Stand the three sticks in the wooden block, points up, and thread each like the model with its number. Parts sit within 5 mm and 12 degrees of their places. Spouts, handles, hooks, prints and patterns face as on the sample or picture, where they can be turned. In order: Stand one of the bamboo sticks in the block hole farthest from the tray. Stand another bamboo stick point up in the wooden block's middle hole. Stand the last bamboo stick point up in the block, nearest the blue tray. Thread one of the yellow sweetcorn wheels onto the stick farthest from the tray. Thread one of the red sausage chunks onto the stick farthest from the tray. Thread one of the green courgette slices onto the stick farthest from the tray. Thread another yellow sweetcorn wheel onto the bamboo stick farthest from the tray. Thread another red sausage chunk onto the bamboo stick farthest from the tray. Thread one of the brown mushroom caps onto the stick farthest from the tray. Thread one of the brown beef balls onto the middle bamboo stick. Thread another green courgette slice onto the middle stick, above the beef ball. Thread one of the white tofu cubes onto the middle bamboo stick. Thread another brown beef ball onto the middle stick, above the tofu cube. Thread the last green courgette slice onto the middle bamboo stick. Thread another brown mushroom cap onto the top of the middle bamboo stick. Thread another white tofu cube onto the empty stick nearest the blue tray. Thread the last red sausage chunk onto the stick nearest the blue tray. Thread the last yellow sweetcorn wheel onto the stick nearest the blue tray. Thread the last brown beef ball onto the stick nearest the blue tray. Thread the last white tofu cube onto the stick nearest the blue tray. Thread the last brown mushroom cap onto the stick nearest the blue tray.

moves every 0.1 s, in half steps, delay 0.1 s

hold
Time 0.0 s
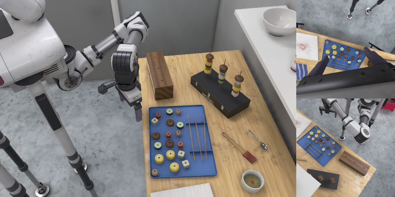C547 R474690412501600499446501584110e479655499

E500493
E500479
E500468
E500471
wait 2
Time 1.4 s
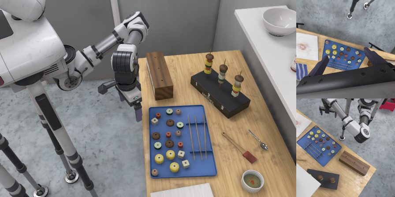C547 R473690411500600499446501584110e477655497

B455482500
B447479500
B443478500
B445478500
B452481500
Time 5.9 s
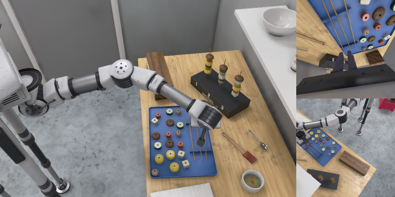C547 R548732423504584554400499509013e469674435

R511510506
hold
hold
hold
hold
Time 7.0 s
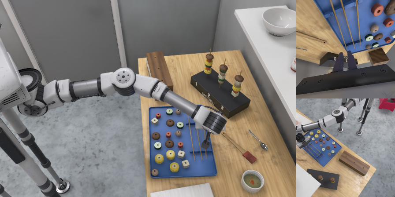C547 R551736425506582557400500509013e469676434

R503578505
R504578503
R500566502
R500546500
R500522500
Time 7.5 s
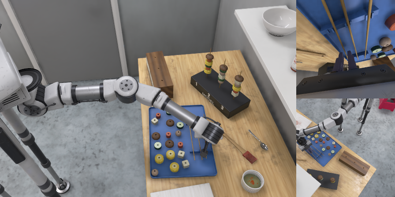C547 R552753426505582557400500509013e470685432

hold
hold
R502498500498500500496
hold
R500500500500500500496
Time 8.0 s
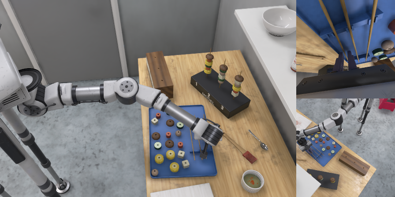C547 R552754425506582557400500509013e470686432

hold
hold
R500500500500500500497
hold
hold
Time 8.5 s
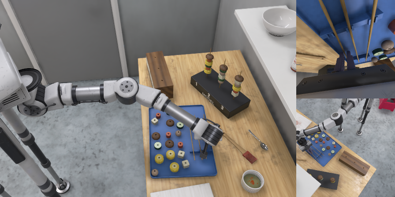C547 R552754425506582557400500509003e470686432

R500500500500500500497
hold
hold
R500500500500500500504
hold
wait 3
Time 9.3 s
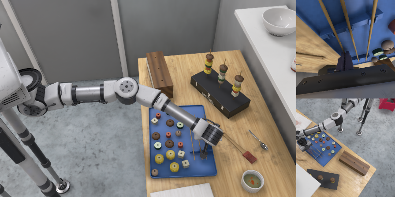C547 R552754425506582557400500509002e470686432

hold
hold
R500472502
R499442504498498500500
R492420511494496497500
R484418517491494494500
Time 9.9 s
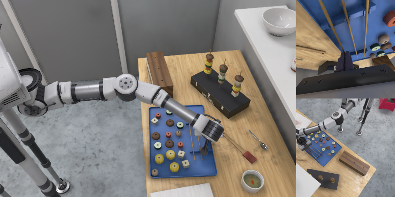C547 R551744426506583556400501508002e469680435

R470426537483488491500
R460436551476482487500
R453450562472480485500e451464627
R453460562471480482500
R453466562471478482500
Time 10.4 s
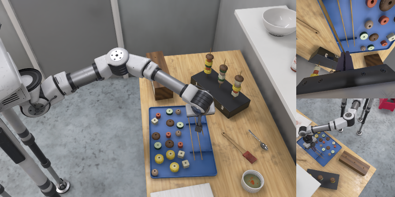C547 R541729439510591540401514493002e459668463

R453466562470478484500
R453464562470480484500
R453466564470480484500
R453464562471478482500
R455464563471478482500
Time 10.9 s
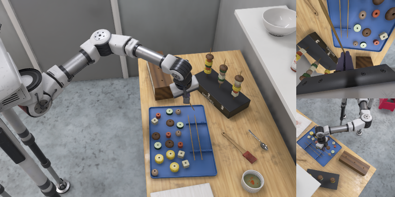C547 R529720455520596519408525470002e439665488

R456462561471480482500
R455462563470480484500
R455462563470480484500
R455462563471480482500
R455462563471480482500
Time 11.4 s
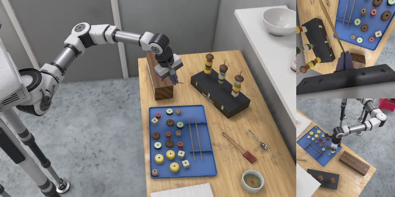C547 R518710471534594499419528448002e415669504

R455462563473480483500
R457464565473480483500e415538530
R457468565471480482500e418544525
R457472565470480484500e415548520
R457476563471480482500e422546514
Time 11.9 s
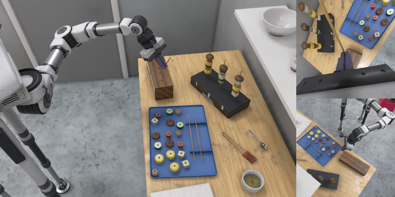C547 R506701487550585483435524428002e393678512

R457482565471480482500e421552509
R457486565471480482500e424554504
R457490565471480482500e429558499
R457496565473480483500e436562494
R457504565472480485500
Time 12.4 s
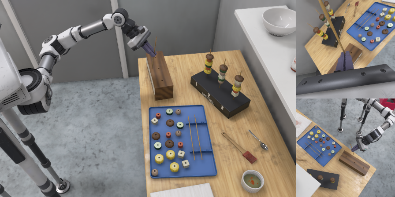C547 R495697504566570474452512413002e374693513

R459508563472480485500
R465510554476482485500
R471510543482486488500
R485506524
hold
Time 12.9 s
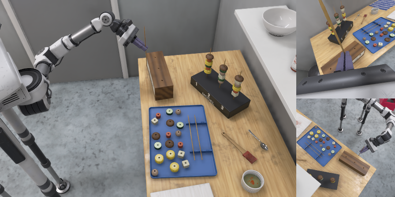C547 R487699516577557472465500406002e364705509

hold
R500502500500500500500
R501502504500500500508
R512502525
R523502547500502500500
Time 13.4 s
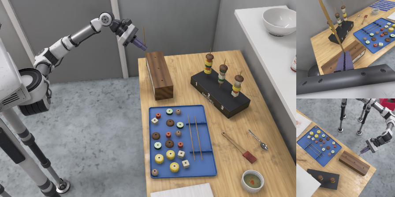C547 R487700518577557472465501406002e365704510

R535504572
R541504585500502500500
R542504590500502500500
R537508581
R526520556500500500500
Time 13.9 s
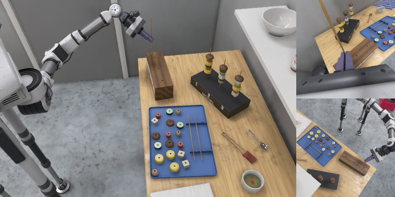C547 R497701538576557469462500407002e380699512

R514532531
R506534513
R503532505
R500532500
R500538500
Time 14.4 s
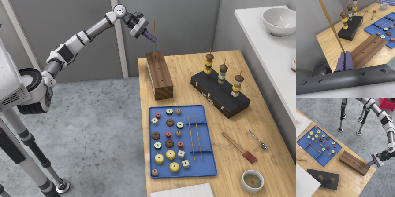C547 R499709542576557469463500407002e383702511

R500552500
R500564500
R500566500
R500560500
R500546500
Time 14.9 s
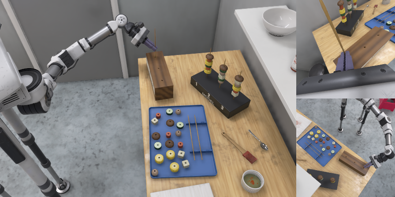C547 R499724542576557469463500407003e382710509

R500532500
R500516500
hold
hold
R500506500500500502511
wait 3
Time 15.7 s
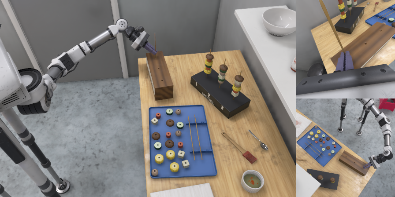C547 R499727542576557469463500407002e382712509

hold
hold
hold
hold
R474494507
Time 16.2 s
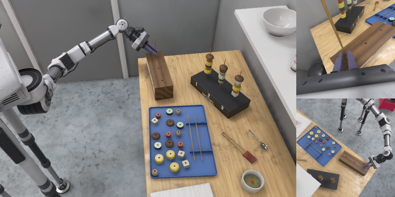C547 R499728542576558469463500407013e382712509

R451486511497496504500
R457488490492488511500
R484494456486480520500
R507502434483476525500
R516502428483476525500
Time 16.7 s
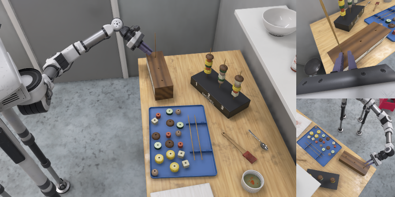C547 R492726538573563473473490404013e373710509

R520504426483476525500
R520506426483474525500
R520504428483474525500
R520504426483474525500
R518504426483476525500
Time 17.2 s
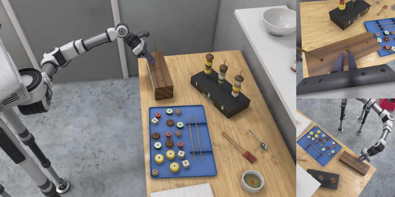C547 R497727519564574478498472404013e375703511

R518504426483474525500
R518504426483474525500
R518502426483474525500
R518502426481476525500
R518502426481476525500
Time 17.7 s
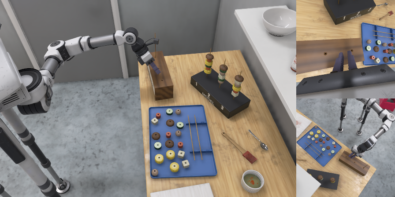C547 R502728500551583479527461412013e385694513

R518504426483474525500e556480496
R519504424483474527500
R521504425483474525500
R520504426483474525500
R523504425483474525500
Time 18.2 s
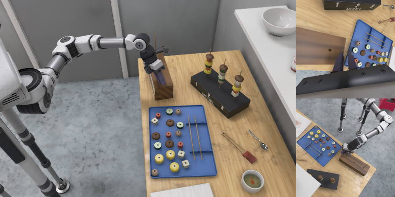C547 R507729481537590475554457428013e399689511

R525508425483476525500
R528512426483476525500
R530514426483474525500
R533514425483474525500
R535516425483474525500
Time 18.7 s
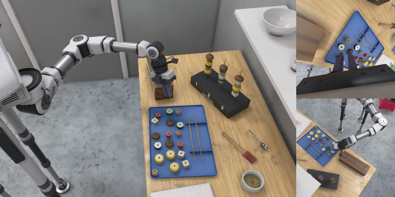C547 R514731462523592468578463449013e417686505

R535518425483476525500
R537520426483476523500
R537520426483474523500
R537518426483474525500
R537518426483474525500
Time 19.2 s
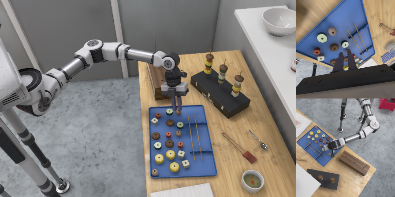C547 R524736443511590457593476473013e433689495

R539518426483476523500
R539518426483476523500
R536516430485476524500
R530514441488478520500
R523510454489484514500
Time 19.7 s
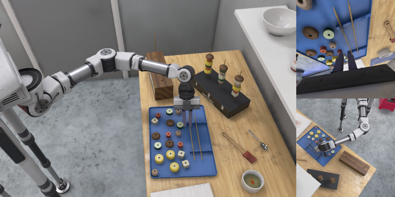C547 R533741424502584446600495496013e447692483

R513506474493490507500
R506502491
R502500500500500500500
hold
hold
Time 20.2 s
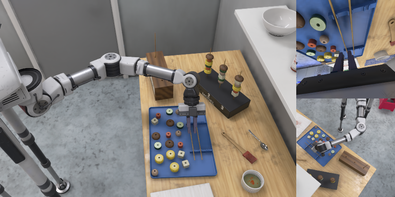C547 R536742420501582443600500502013e449694480

R500518500
R500536500
R500550500
R500548500
R500540500
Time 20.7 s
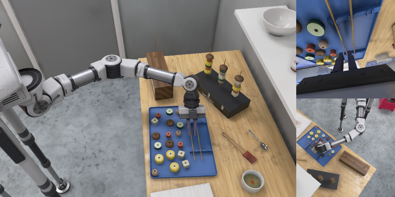C547 R536749420501582443600500502013e449698479

R500528500e496522497
R500514500
hold
R500500500
R500500500500500500496
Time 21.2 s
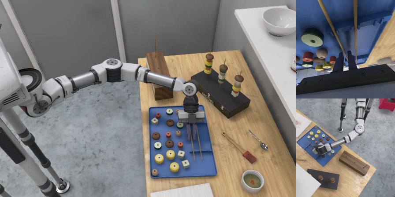C547 R536754420501582443600500502013e449701479

hold
R500500500500500500496
R500500500500500500497
hold
R500500500500500500497
hold
